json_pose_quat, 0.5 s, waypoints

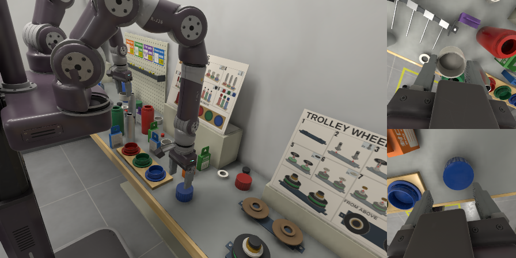R 313 -291 84, -1 1 -100, 0 -100 -1, 76. L 387 300 212, 10 4 -99, 32 -95 -1, 53. Base. Camera -87 -737 598, 62 63 -46, 75 -66 10
{"right": {"position": [0.313, -0.291, 0.084], "rotation": [0.007, -1.000, 0.002, 0.003], "gripper": 0.076}, "left": {"position": [0.387, 0.300, 0.212], "rotation": [0.013, -0.985, -0.163, -0.052], "gripper": 0.053}, "base": [0.000, 0.000, 0.000]}

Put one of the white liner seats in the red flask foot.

{"right": {"position": [0.318, -0.320, 0.083], "rotation": [0.001, -1.000, 0.002, 0.004]}, "left": {"position": [0.350, 0.181, 0.230], "rotation": [-0.001, -0.999, 0.012, -0.049], "gripper": 0.048}}
